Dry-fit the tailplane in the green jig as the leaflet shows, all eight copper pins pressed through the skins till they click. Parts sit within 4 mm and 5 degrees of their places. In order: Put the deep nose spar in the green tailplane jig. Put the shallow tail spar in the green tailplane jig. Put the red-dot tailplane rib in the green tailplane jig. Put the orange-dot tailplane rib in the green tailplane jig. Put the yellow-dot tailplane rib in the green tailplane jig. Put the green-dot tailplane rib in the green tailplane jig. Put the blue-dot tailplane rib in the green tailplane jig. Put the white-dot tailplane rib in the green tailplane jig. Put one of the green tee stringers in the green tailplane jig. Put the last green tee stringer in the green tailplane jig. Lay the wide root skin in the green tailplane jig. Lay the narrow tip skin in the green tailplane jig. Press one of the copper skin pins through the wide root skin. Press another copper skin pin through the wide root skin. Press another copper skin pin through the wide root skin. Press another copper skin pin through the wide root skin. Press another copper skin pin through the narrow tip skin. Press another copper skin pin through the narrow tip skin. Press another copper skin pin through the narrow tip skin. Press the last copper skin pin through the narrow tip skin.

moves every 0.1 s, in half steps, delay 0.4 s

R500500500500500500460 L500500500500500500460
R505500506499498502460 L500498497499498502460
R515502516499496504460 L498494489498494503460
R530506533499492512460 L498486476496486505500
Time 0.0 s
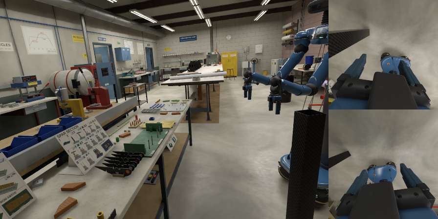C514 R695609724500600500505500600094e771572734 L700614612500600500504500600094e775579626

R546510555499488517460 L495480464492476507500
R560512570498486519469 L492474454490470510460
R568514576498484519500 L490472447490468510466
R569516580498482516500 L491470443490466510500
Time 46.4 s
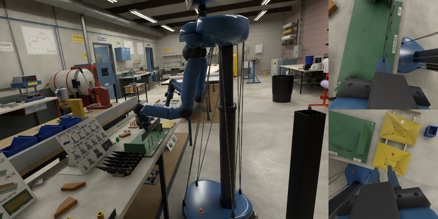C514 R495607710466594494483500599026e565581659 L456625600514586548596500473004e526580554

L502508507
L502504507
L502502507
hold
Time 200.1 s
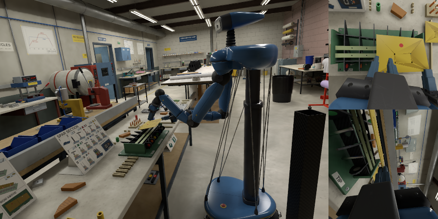C514 R480624662405518527483402504001e616622660 L460610624458588520542500591026e541608583

R461518403502498511500
R463518409503498512500
R470514424503498510500
R480508447501498506500
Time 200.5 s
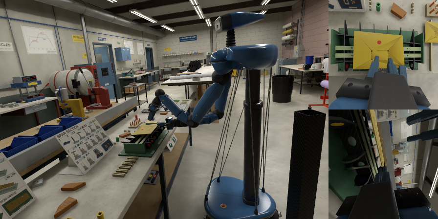C514 R471629640404508527492400502001e604620654 L460611624458588520542500591026e541608583

R491506473
R496502492499500502500
R500498500
hold
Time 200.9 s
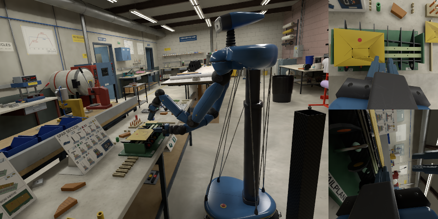C514 R463633622404500527500400499001e590615644 L460611624458588520542500591026e541608583

hold
hold
hold
hold
R500502500499502502500
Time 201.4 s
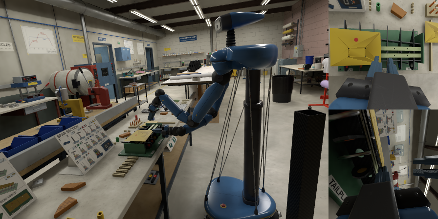C514 R463633620404499526500400500001e587613641 L460611624458588520542500591026e541608583

R498506499
R497512498500504500500
R497518498500504500500
R498518499
R500516500
R502512501499502502500
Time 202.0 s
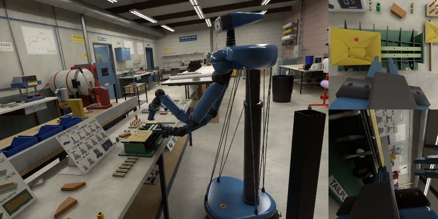C514 R462634620404499527501400500001e586612641 L460611624458588520542500591026e541608583

R503514500
R502516501500500497500
R502518501
hold
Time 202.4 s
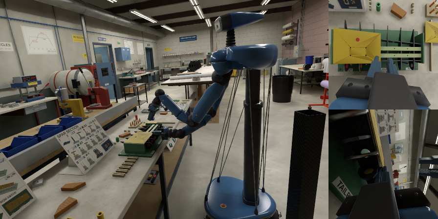C514 R462637619404499529501400500001e583611639 L460610624458588520542500591026e541608583

hold
hold
hold
hold
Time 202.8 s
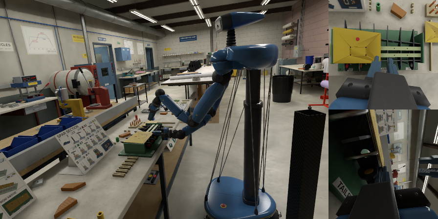C514 R462637619405497530503400499001e582610638 L460610624458588520542500591026e541608583

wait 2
R502514501
R502508501
R502498501
R502490501
R502484501
R500484500
R501490498 L503498500
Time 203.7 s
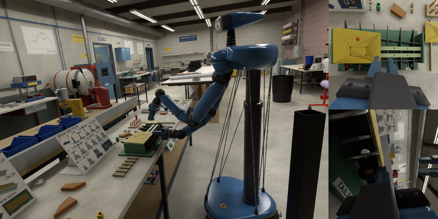C514 R462637619405498530502400500001e583610639 L460610624458588520542500591026e541608583

hold
hold
hold
hold
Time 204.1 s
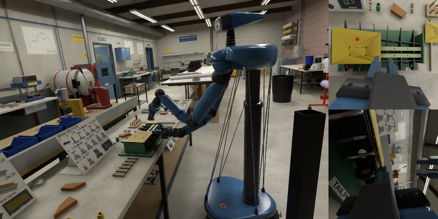C514 R462635619404499529501400500001e584611640 L460610624458588520542500591026e541608583

hold
hold
hold
R502502501
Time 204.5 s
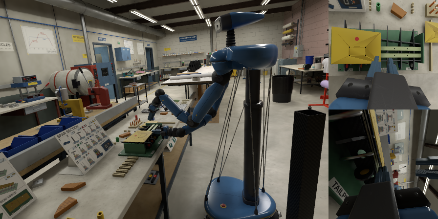C514 R462635619404499529501400500001e585611640 L460610624458588520542500591026e541608583

R502506501
R502510501
R502512501
R502514501
R502512501
R500508500
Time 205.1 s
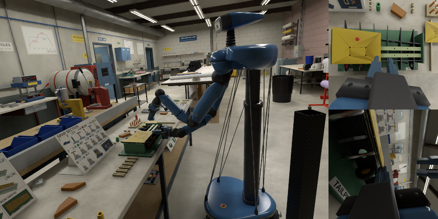C514 R462636619404499529501400500001e584611640 L460610624458588520542500591026e541608583

R501506498500498500500
R501504498
hold
hold
